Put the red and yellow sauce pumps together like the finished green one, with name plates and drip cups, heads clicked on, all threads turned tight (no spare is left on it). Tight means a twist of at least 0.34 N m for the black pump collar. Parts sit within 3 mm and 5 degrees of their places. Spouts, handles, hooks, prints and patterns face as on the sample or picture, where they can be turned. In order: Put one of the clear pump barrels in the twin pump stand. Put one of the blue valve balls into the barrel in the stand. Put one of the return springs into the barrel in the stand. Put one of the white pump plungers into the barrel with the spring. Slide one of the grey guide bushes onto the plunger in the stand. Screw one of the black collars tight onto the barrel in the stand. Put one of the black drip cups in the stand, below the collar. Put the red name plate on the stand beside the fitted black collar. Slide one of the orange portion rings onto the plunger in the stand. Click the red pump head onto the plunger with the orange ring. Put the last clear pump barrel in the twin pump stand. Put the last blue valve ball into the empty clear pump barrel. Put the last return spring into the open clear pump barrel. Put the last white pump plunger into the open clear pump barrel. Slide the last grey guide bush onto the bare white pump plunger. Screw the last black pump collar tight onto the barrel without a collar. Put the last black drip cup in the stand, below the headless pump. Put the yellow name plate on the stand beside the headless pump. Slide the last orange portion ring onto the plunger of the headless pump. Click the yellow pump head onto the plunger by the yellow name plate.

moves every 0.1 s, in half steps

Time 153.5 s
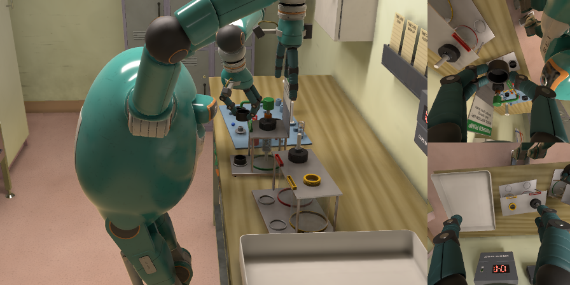C525 R543604548500600500497500600126t500425646i512574647m488574647e477572523 L521650609518595525414503551033t500525645i512475646m488476646e528589667

L522598428504554498500
L534610451502554498500
L542616470502554500500
L547620488502556500500
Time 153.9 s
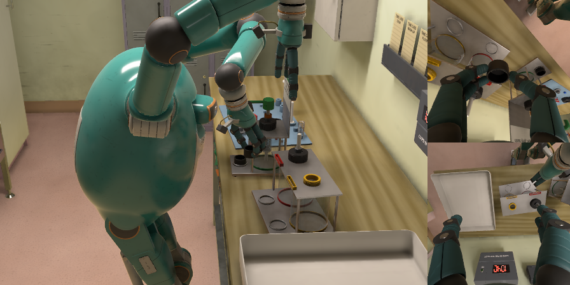C525 R543604548500600500497500600126t500425646i512574647m488574647e478573522 L527673597528594519441501581033t500525645i512475646m488476646e530602657

L550618498502554500500
L547606504500548500500
L539590507500542498500
L527564508500530498500
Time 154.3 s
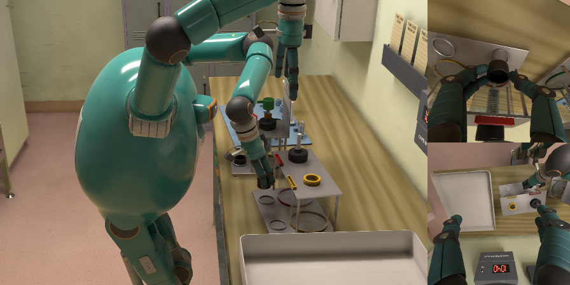C525 R543604548500600500497500600126t500425646i512574647m488574647e478573522 L537696597533594509474500597033t500525645i512475646m488476646e534615660

L517540507498520500500
L508520503498510500500
L504510502500504500500
hold
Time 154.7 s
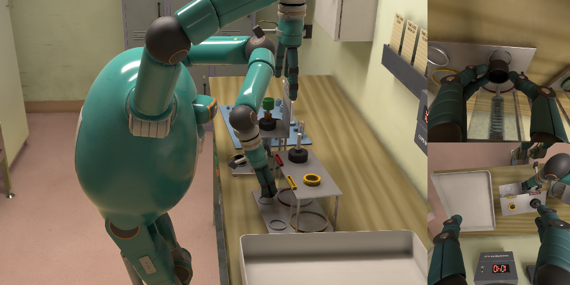C525 R543604548500600500497500600126t500425646i512574647m488574647e477573522 L540702598534594505484500599033t500525645i512475646m488476646e536619662

hold
hold
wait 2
L498510502
L496520504
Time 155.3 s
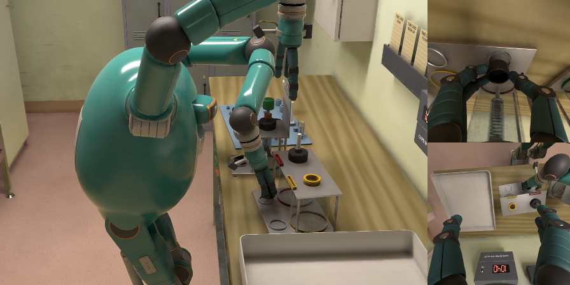C525 R543604548500600500497500600126t500425646i512574647m488574647e478573522 L540703598534594506484500599033t500525645i512475646m488476646e536619662

L496520504
L500514500
L500514500
L500512500
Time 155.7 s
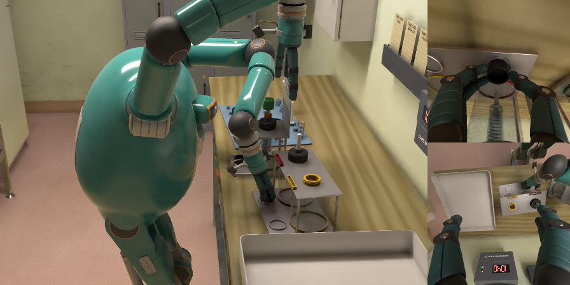C525 R543604548500600500497500600126t500425646i512574647m488574647e478573522 L539706598534594506484500599032t500525645i512475646m488476646e536621661

L502508500
hold
hold
L500500500
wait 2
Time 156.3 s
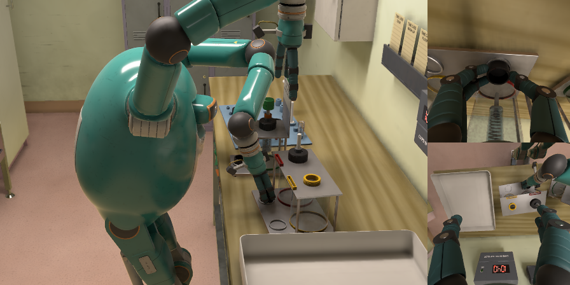C525 R543604548500600500497500600126t500425646i512574647m488574647e478573522 L539707598534594506484500599032t500525645i512475646m488477646e536621661

hold
L500500500
hold
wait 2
Lt500495499i500504500m500503500
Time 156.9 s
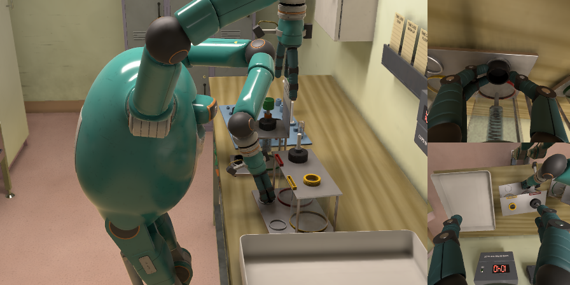C525 R543604548500600500497500600126t500425646i512574647m488574647e478573522 L539707598534594506484500599033t500525645i512475646m488476646e536621661

Lt500498500i500501500m500501500
Lt500501500i500499500m500499500
Lt500502500i500498500m500498500
Lt500503500i500497500m500496500
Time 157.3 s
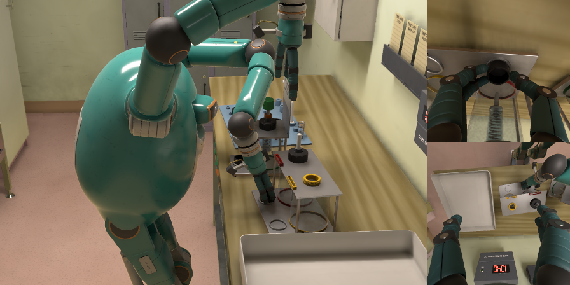C525 R543604548500600500497500600126t500425646i512574647m488574647e478573522 L539707598534594506484500599036t500527646i512473647m488475646e536621661

Lt500505500i500495500m500495500
Li500497500m500495500
Li500498500
Li500499500
Lm500499500
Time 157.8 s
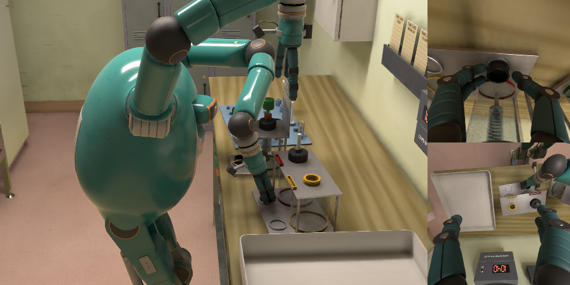C525 R543604548500600500497500600126t500425646i512574647m488574647e478573522 L539707598534594506484500599045t500532646i512469647m488470646e536621661

hold
hold
L496484500
L492462501
L484434503500494502500
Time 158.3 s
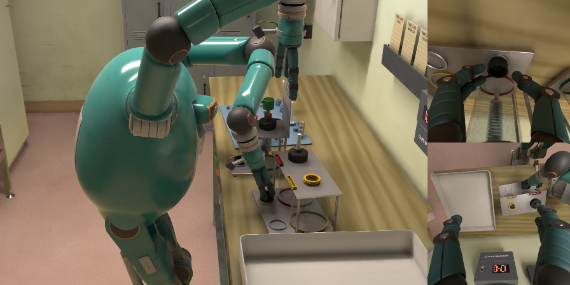C525 R543604548500600500497500600126t500425646i512574647m488574647e478573522 L538701598533594506483500599045t500532646i512469647m488469646e536619662

L475412508500486502500t500496500i500504500m500504500
L464400521498476504500t500488500i500512500m500512500
L455396538499468506500t500488500i500512500
L454396554499466506500t500497499i500502499m500502499
